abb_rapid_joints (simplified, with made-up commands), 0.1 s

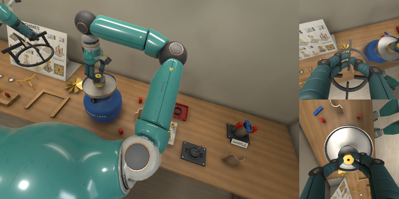R joints 134 46 -75 99 112 -94 -74, 438 2 1014, 1 1 -100, -93 36 0, 16, tips 0 -21 145, 12 13 146, -12 13 147. L joints 114 91 -44 110 -73 94 -67, 492 258 1128, 41 -22 -89, -49 -87 -1, 0, tips 0 8 145, 12 -7 146, -12 -7 146. Torso joints 382. Camera -41 -219 1502, 62 -4 -79, 9 -99 11
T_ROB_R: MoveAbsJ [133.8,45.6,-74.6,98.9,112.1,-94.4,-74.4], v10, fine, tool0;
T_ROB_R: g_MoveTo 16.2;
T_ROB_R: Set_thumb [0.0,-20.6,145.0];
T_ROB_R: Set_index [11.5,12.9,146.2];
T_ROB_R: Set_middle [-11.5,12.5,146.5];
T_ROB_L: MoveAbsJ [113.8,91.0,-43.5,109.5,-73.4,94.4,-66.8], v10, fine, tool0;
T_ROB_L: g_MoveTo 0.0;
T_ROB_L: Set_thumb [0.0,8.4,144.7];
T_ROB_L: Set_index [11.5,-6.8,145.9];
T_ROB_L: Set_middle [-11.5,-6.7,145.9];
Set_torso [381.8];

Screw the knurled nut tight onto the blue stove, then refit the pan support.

T_ROB_R: MoveAbsJ [136.6,46.5,-78.4,99.1,114.1,-92.2,-47.7], v200, fine, tool0;
T_ROB_R: g_MoveTo 1.4;
T_ROB_R: Set_thumb [0.0,-9.0,141.0];
T_ROB_R: Set_index [11.5,2.9,142.3];
T_ROB_R: Set_middle [-11.5,3.5,143.1];
T_ROB_L: MoveAbsJ [114.3,90.7,-43.5,109.2,-73.3,95.1,-66.6], v20, fine, tool0;
T_ROB_L: Set_thumb [0.0,-24.6,122.7];
T_ROB_L: Set_index [11.5,21.2,128.9];
T_ROB_L: Set_middle [-11.5,25.4,123.8];
